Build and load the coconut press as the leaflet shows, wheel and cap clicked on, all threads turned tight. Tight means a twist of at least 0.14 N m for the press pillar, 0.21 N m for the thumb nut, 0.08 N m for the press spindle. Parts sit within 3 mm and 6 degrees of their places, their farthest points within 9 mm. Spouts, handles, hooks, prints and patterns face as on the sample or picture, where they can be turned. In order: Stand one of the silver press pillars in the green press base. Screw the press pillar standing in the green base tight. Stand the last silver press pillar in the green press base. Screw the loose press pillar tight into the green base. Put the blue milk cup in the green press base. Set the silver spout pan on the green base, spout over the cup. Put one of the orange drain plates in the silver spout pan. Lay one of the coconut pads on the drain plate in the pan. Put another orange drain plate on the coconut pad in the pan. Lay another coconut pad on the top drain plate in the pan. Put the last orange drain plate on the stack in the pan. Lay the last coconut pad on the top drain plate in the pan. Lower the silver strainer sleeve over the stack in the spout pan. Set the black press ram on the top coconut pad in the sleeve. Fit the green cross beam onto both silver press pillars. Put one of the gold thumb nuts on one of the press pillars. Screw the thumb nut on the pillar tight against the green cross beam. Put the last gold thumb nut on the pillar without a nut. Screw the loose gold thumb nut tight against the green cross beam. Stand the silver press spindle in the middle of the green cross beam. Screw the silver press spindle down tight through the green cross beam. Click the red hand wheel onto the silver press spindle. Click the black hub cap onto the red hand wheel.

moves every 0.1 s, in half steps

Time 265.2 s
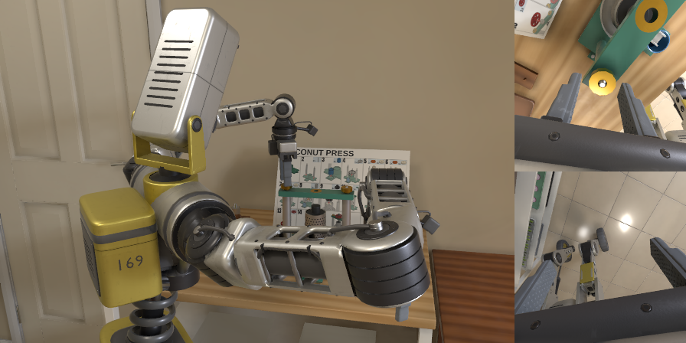C518 R552631459500600500538500407110e536575388 L516623606500600501515501401044e445580610

L466484548500464500505
L452510569499450502500
L446528579500442500500e447512505
L444532582500438500500
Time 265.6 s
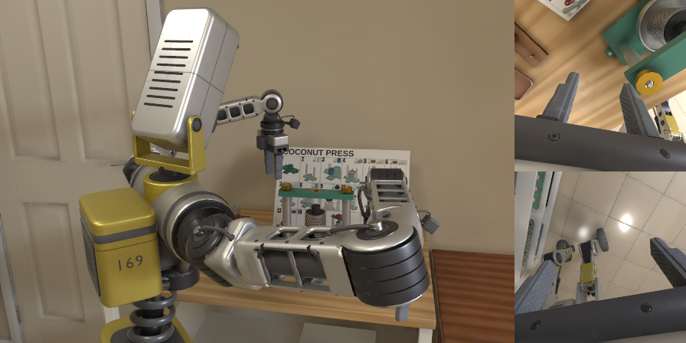C518 R552631459500600500538500407110e536575388 L506623619500600501548501412049e436582611

L444530582500438500500
L444532582500440500500
L444532582500440500500
L444532582500440500500
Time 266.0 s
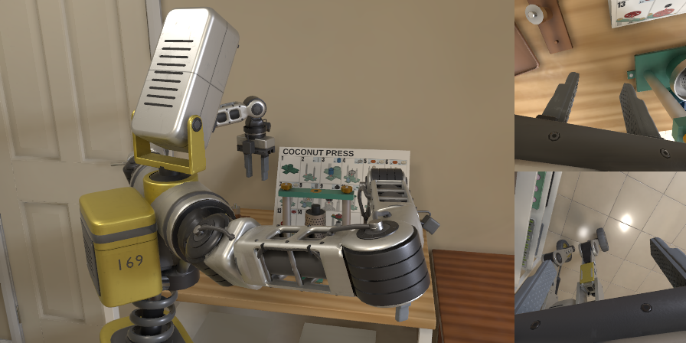C518 R552631459500600500538500407110e536575388 L494630637500600500582500443049e427586612

L445532581502440501500
L445532581502440501500
L446536579500442500500
L447548575500444500500
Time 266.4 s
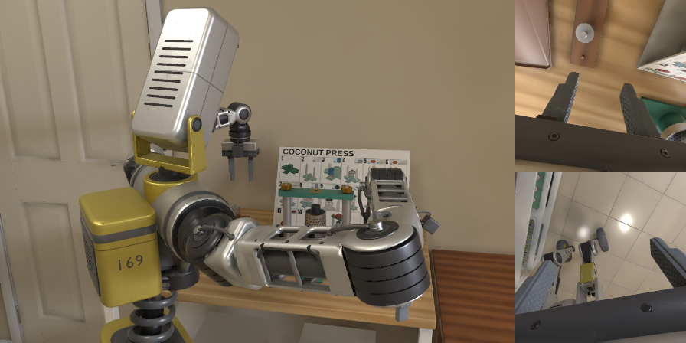C518 R552631459500600500538500407110e536575388 L481638655500600500599500486049e424589612

L462562557500458500500e506510501
L481574529502478501500e505512502
L496570509e504510500
L500554500
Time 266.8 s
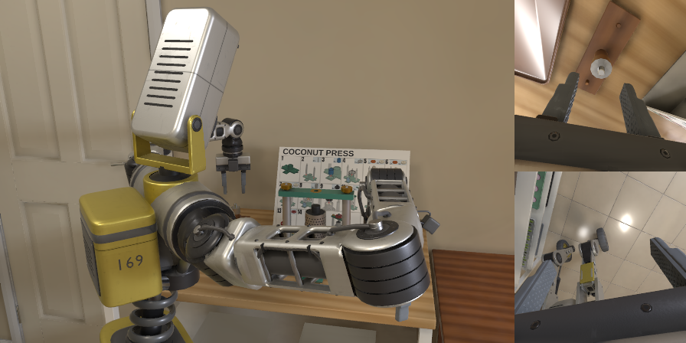C518 R552631459500600500538500407110e536575388 L476652663499600500600501506049e426591612

L500530500
hold
hold
hold
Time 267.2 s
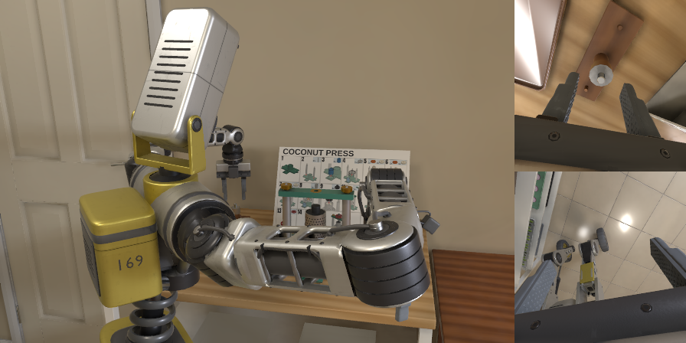C518 R552631459500600500538500407110e536575388 L476656663499600500600501506049e426592612

hold
L503512499
L503526499499500497500
L500538500
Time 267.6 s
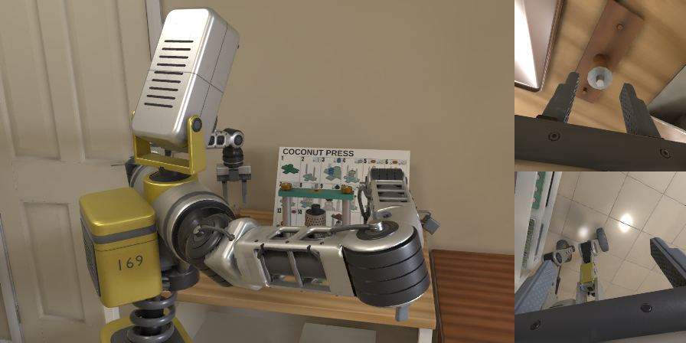C518 R552631459500600500538500407110e536575388 L476660663500600500600500506049e426593612

L500542500
L502538501
L500528500
L500514500
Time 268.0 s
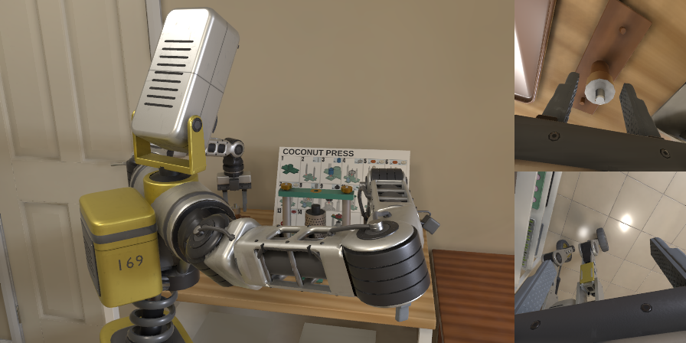C518 R552631459500600500538500407110e536575388 L476667663500600500600500506049e428595612

hold
hold
L500500500500500500473
hold
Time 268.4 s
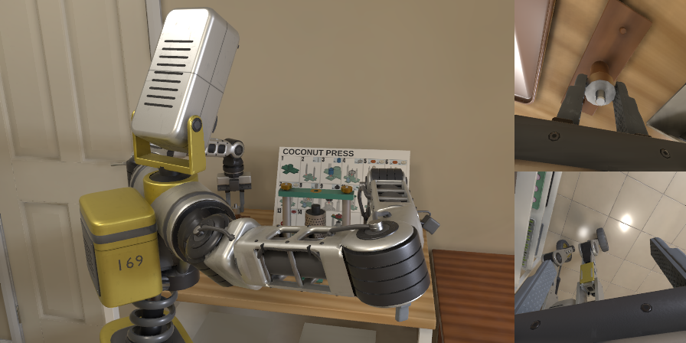C518 R552631459500600500538500407110e536575388 L476667663500600500600500506031e428595612

hold
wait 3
L500484500
L500462500
L500436500
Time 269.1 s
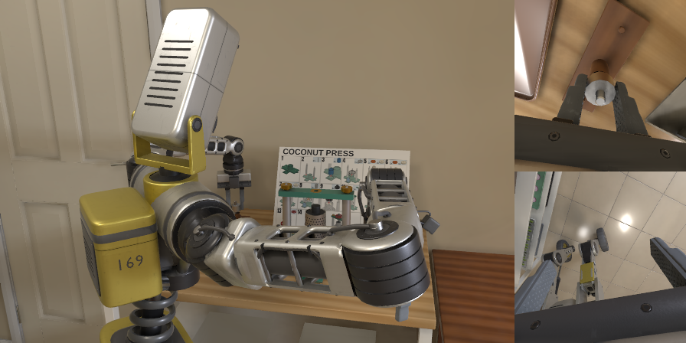C518 R552631459500600500538500407110e536575388 L476664663500600500600500506031e427594612

L504420495500496500500
L525420474500480500500
L549426449500462500500
L562438433500450500500
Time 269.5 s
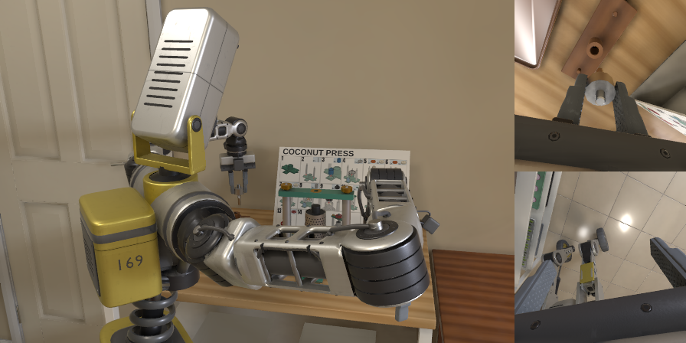C518 R552631459500600500538500407110e536575388 L481647657501600500598499521031e425591612

L571446424498444499500e522476501
L573450423498440499500
L573448423500438500500
L574450421500440500500
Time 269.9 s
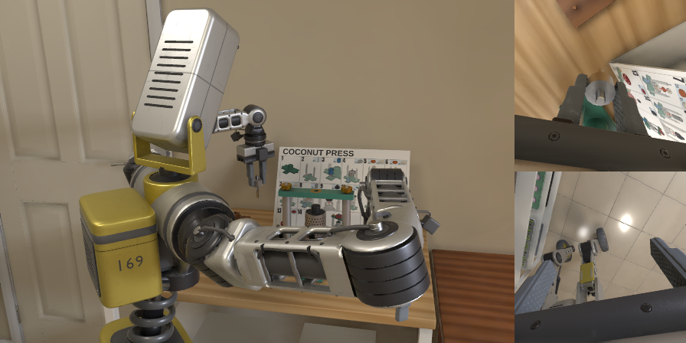C518 R552631459500600500538500407110e536575388 L497636641501600501580499560031e431586612

L574450421498440499500
L573450423498440499500
L573450423498438499500
L573448423500438500500e564464484
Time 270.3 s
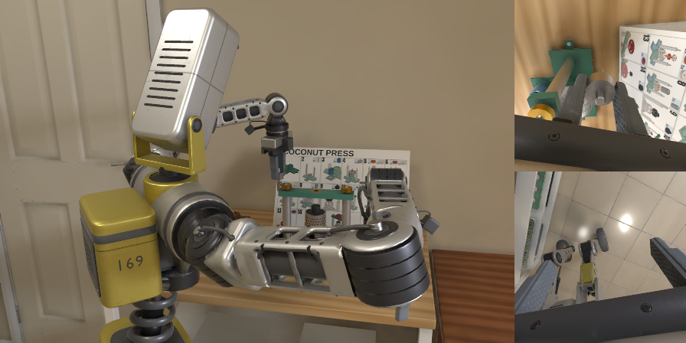C518 R552631459500600500538500407110e536575388 L514625624501600501545499589031e443581611

L571450422500440500500e568462480
L573450423500440500500e573464473
L572452425498440499500e573468469
L563462432498448499500e565472467
